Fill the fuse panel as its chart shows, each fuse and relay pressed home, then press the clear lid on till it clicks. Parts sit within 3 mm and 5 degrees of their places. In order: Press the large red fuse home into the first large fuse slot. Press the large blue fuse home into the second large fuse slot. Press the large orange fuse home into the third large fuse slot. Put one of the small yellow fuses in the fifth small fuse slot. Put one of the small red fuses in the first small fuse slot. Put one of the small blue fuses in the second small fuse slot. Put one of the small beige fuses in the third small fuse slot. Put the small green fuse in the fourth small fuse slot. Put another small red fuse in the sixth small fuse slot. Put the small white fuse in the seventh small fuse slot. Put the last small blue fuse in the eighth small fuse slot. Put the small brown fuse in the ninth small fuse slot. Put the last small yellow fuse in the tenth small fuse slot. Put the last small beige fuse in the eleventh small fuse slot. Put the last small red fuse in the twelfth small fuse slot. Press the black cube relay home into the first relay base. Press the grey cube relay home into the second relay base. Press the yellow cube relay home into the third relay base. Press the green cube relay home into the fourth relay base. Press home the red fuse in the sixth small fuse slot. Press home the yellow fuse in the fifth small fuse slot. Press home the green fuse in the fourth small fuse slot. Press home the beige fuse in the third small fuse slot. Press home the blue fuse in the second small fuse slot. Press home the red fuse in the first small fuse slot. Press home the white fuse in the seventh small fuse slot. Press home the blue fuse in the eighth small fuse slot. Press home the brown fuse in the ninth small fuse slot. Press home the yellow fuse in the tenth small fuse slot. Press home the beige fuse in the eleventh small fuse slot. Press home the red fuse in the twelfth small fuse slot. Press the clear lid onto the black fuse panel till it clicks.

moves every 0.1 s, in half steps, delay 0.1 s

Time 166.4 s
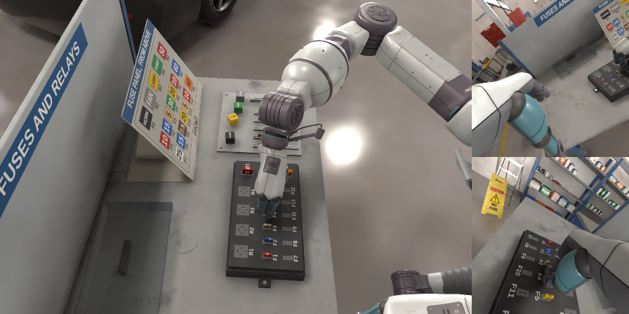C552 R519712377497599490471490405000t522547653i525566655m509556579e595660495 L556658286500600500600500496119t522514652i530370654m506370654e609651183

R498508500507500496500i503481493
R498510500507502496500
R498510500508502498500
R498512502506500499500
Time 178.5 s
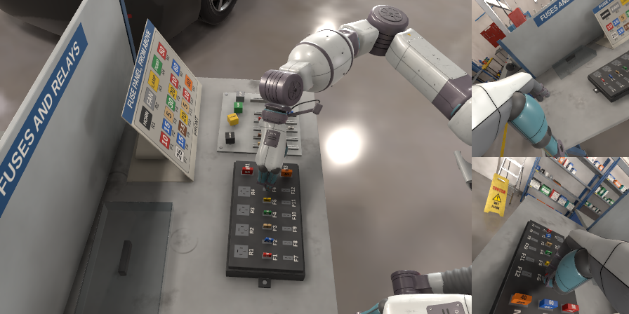C552 R521711396497599490470490405000t522548653i525568655m509556578e608666503 L556658286500600500600500496119t522514652i530370654m506370654e609651183

hold
R500504500
hold
hold
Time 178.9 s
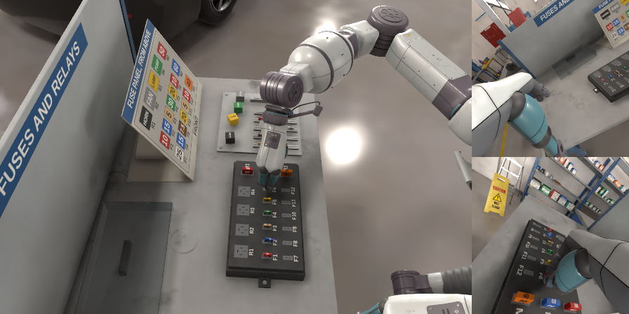C552 R521713397497599490470490405000t522548653i525568655m509556578e609667504 L556658286500600500600500496119t522514652i530370654m506370654e609651183

hold
R500490500
R500478502
R501460514e511484506
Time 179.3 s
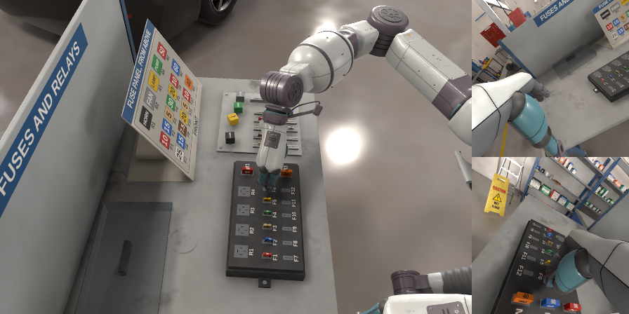C552 R521711397497599490470490405000t522548653i525568655m509556578e609667504 L556658286500600500600500496119t522514652i530370654m506370654e609651183

R503452534e522482510
R507458564
R511476587
R516494609
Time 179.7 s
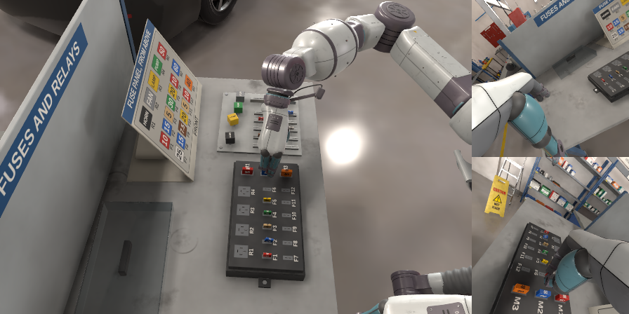C552 R523703408497599490470490405000t522548653i525568655m509556578e616666507 L556658286500600500600500496119t522514652i530370654m506370654e609651183

R515498617e571512529
R516500621e570510525
R516500621e565508520
R516502621
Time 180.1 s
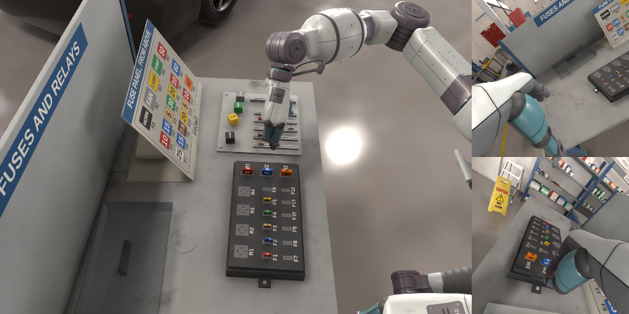C552 R526703432496599490470489405000t522548653i525568655m509556578e630668512 L556658286500600500600500496119t522514652i530370654m506370654e609651183

R514500622
R514502622
R516500621
R515500617
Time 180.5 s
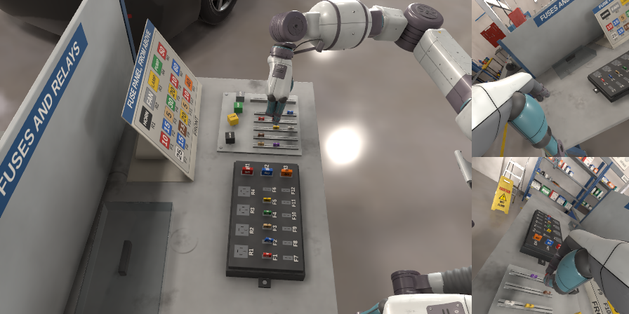C552 R530703456496599489470489405000t522548653i525568655m509556578e641671514 L556658286500600500600500496119t522514652i530370654m506370654e609651183

R514504613
R511520596
R509540574
R504562542
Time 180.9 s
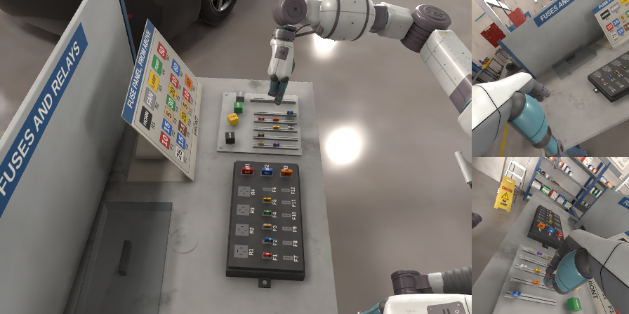C552 R532705474496599489470489405000t522548653i525568655m509556578e646672515 L556658286500600500600500496119t522514652i530370654m506370654e609651183

R502574518
R501564504
R502542500
R500518500
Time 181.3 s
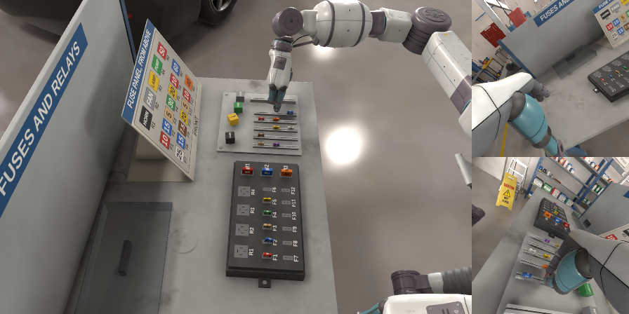C552 R533718478497599490470489405000t522548653i525568655m509556578e648674515 L556658286500600500600500496119t522514652i530370654m506370654e609651183

hold
hold
hold
R500502498
R500504498
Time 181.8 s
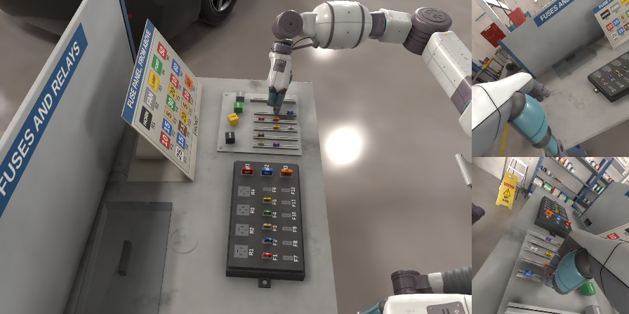C552 R533719478497599490470489405000t522548653i525568655m509556578e648674515 L556658286500600500600500496119t522514652i530370654m506370654e609651183

R500506500
R500506500
hold
hold
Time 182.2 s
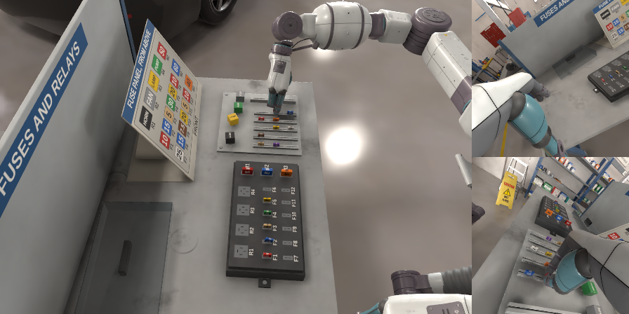C552 R533720477497599490470490405000t522548653i525568655m509556578e648674515 L556658286500600500600500496119t522514652i530370654m506370654e609651183

hold
R500498502
R500496502
R500498500
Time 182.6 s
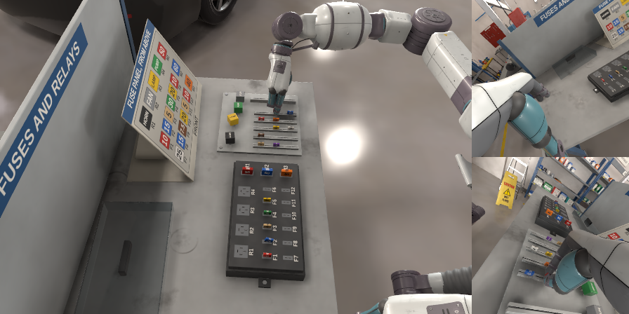C552 R533720478497599490470489405000t522548653i525568655m509556578e648674515 L556658286500600500600500496119t522514652i530370654m506370654e609651183

R500502500
R500504500
hold
hold
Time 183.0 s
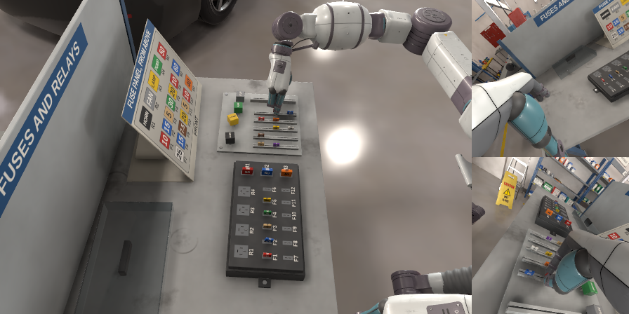C552 R533720478497599490470489405000t522548653i525568655m509556578e648674515 L556658286500600500600500496119t522514652i530370654m506370654e609651183

hold
R500502500
R500504500
R500504500
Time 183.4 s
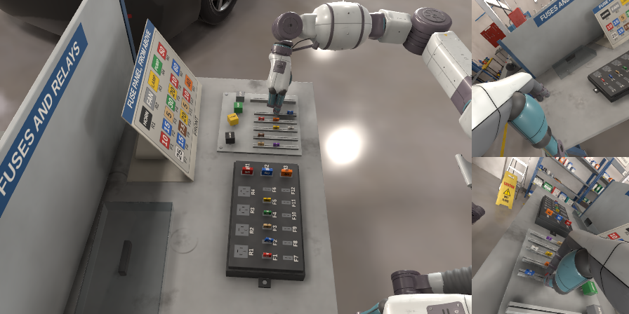C552 R533720478497599490470489405000t522548653i525568655m509556578e648674515 L556658286500600500600500496119t522514652i530370654m506370654e609651183

hold
hold
R500500500
R500496500
hold
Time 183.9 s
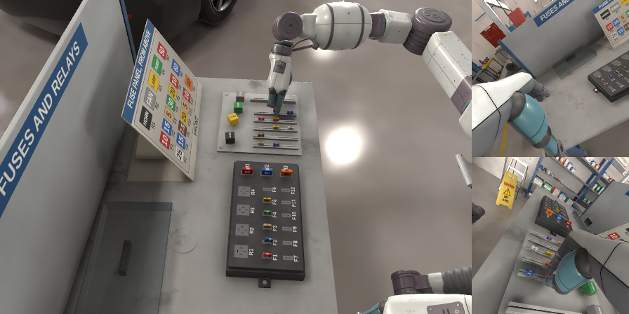C552 R533720478497599490470489405000t522548653i525568655m509556578e648674515 L556658286500600500600500496119t522514652i530370654m506370654e609651183

R500496498
R500500498
R500504498
hold
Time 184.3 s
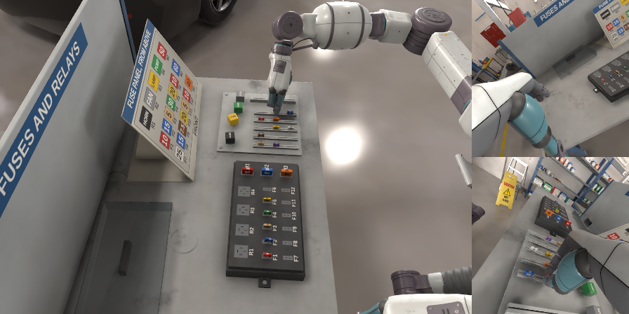C552 R533720477497599490470490405000t522548653i525568655m509556578e648674515 L556658286500600500600500496119t522514652i530370654m506370654e609651183

hold
hold
R500496502
R500494502
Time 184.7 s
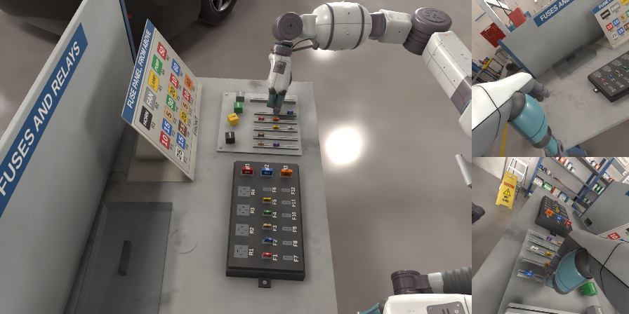C552 R533720477497599490470490405000t522548653i525568655m509556578e648674515 L556658286500600500600500496119t522514652i530370654m506370654e609651183

R500496502
R500502502
hold
R500504500
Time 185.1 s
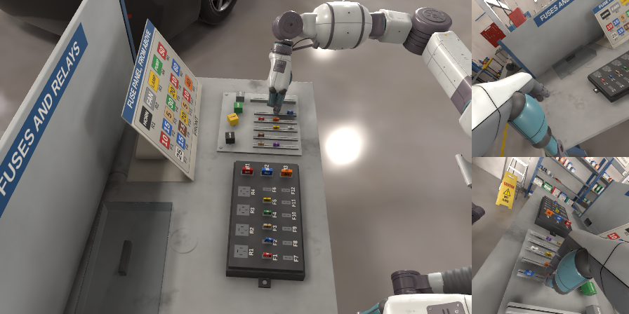C552 R533720478497599490470489405000t522548653i525568655m509556578e648674515 L556658286500600500600500496119t522514652i530370654m506370654e609651183

hold
R500502500
hold
hold
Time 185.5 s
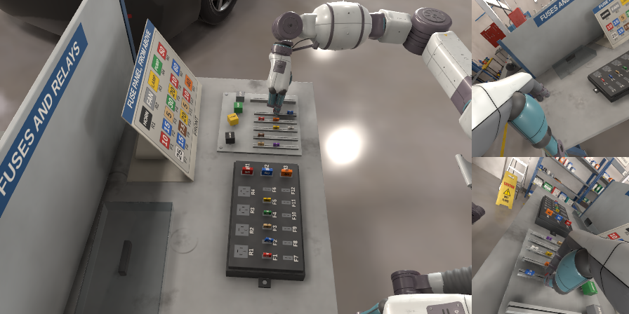C552 R533720478497599490470490405000t522548653i525568655m509556578e648674515 L556658286500600500600500496119t522514652i530370654m506370654e609651183

R500502500
R500504500
hold
hold
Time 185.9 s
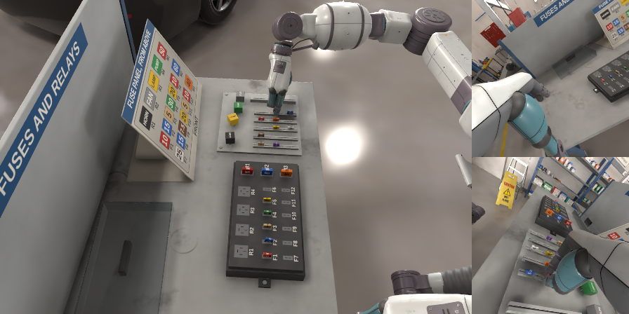C552 R533720478497599490470489405000t522548653i525568655m509556578e648674515 L556658286500600500600500496119t522514652i530370654m506370654e609651183

R500498500
R500494500
R500494498
R499498496
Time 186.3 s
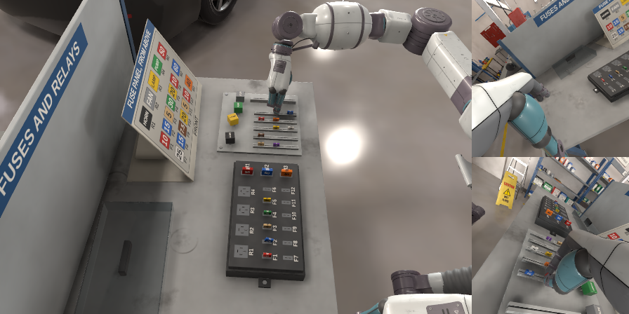C552 R533720478497599490470489405000t522548653i525568655m509556578e648674515 L556658286500600500600500496119t522514652i530370654m506370654e609651183

R499502496
R500506498
hold
hold
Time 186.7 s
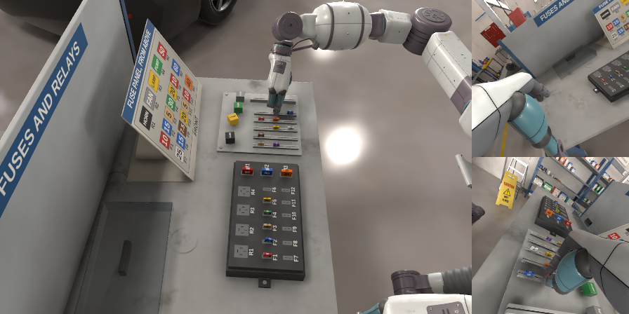C552 R533720477497599490470490405000t522548653i525568655m509556578e648674515 L556658286500600500600500496119t522514652i530370654m506370654e609651183

hold
R501498504
hold
R499498504
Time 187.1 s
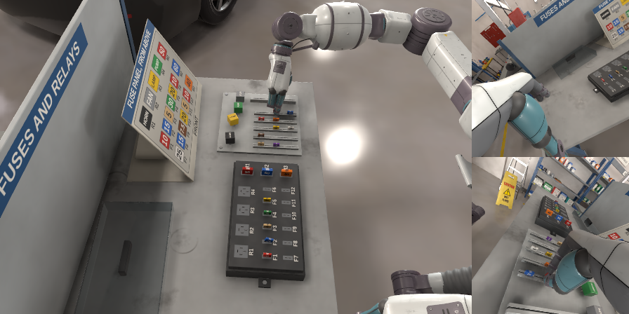C552 R533720478497599490470489405000t522548653i525568655m509556578e648674515 L556658286500600500600500496119t522514652i530370654m506370654e609651183

R499502504
R500504502
R500506500
R500504500
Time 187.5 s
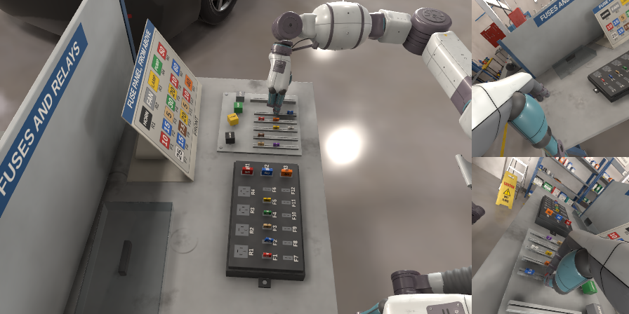C552 R533721478497599490470489405000t522548653i525568655m509556578e648674515 L556658286500600500600500496119t522514652i530370654m506370654e609651183

hold
hold
hold
R500502500
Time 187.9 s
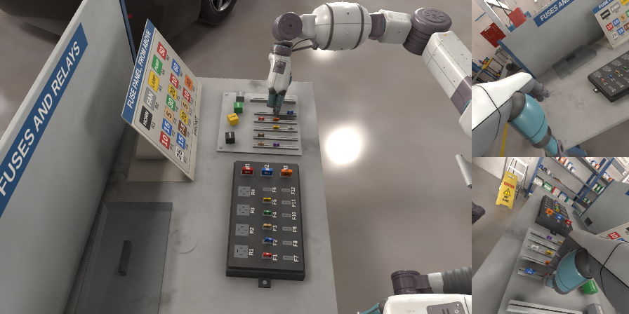C552 R533721478497599490470489405000t522548653i525568655m509556578e648675515 L556658286500600500600500496119t522514652i530370654m506370654e609651183

R500506500
hold
hold
hold
Rt501505499i501492498
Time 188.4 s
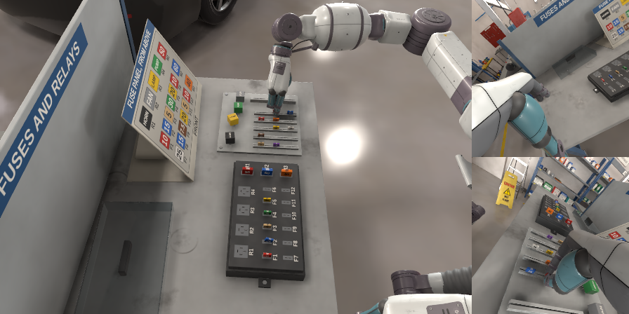C552 R533722478497599490470489405000t522548653i525568655m509556578e648675515 L556658286500600500600500496119t522514652i530370654m506370654e609651183

Rt500502499i500497499
Rt500500499i500501500
Rt500500499
Rt500499500i500501500
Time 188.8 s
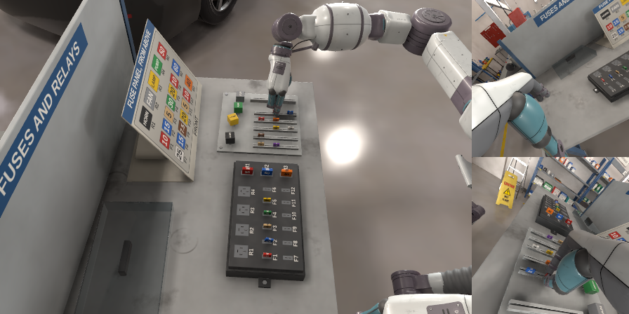C552 R533722478497599490470489405000t521546652i524569655m509556578e648675515 L556658286500600500600500496119t522514652i530370654m506370654e609651183

Ri500501500
Rt500497500i499503499
Rt500497500i499504499
Rm500500502
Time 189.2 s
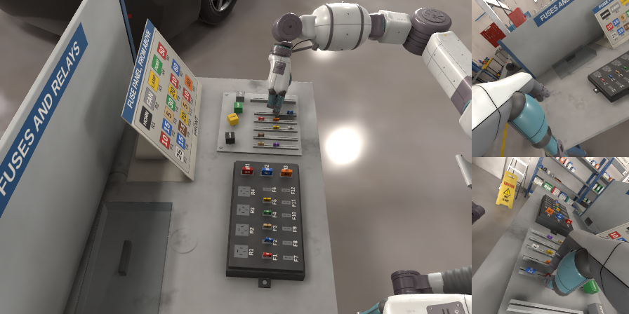C552 R533722478497599490470489405000t521545653i524570655m509556578e648675515 L556658286500600500600500496119t522514652i530370654m506370654e609651183

Rm500499506
Ri500502501m500499505
Rt500499501m500499509
Rm500500506
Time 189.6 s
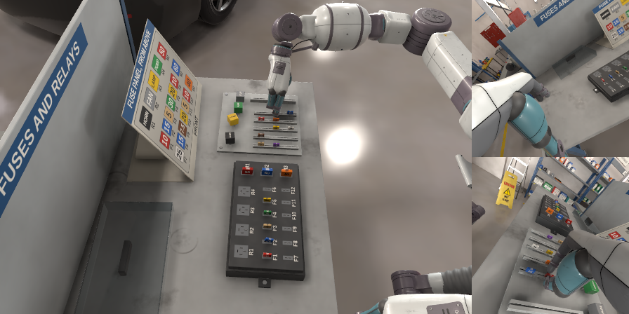C552 R533722478497599490470490405002t521543652i524575655m509555583e648675515 L556658286500600500600500496119t522514652i530370654m506370654e609651183

R500498500m500501505
R500496500m500500503
Rm500500504
hold
